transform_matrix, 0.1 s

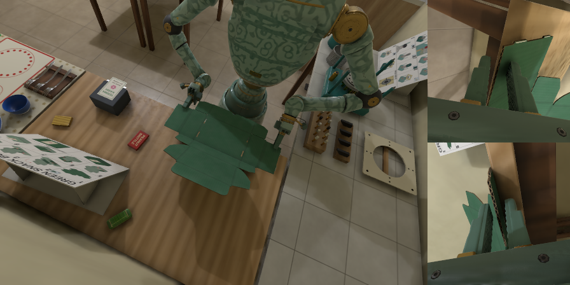R 385 -256 761, 100 -1 0, 0 0 -100, 17. L 387 223 763, 76 1 -65, 65 -2 76, 21. Base. Camera 920 19 1587, -45 -8 -89, -38 92 12
right matrix: -0.013 0.001 1.000 0.385 -1.000 -0.002 -0.013 -0.256 0.002 -1.000 0.001 0.761; gripper: 0.017
left matrix: 0.004 0.650 0.760 0.387 1.000 -0.021 0.012 0.223 0.023 0.760 -0.650 0.763; gripper: 0.021
base: 0.000 0.000 0.000

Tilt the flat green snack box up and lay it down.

right matrix: -0.008 0.001 1.000 0.385 -1.000 -0.005 -0.008 -0.256 0.005 -1.000 0.001 0.761; gripper: 0.034
left matrix: 0.004 0.652 0.758 0.387 1.000 -0.021 0.013 0.223 0.024 0.758 -0.652 0.763; gripper: 0.020
